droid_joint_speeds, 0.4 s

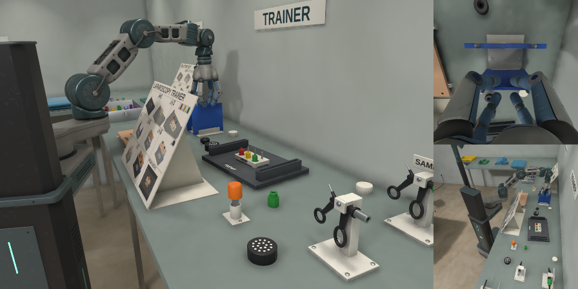R joints 38 16 42 59 0 78 61, 481 -499 139, 0 0 -100, -43 -90 0, 34, tips 0 -27 158, 26 0 158, 0 26 158, -27 0 158. Torso joints 591. Base. Camera -896 -432 390, 95 -7 -30, -9 -100 -5

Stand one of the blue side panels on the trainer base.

[-0.01, 0.01, 0.03, 0.06, 0.01, -0.09, -0.01, 0.79, 0.000, 0.000, 0.000, 0.000, 0.000, 0.000, 0.000, 0.000, 0.000, 0.000, 0.000, 0.000, 0.000, 0.000, 0.000, 0.000]
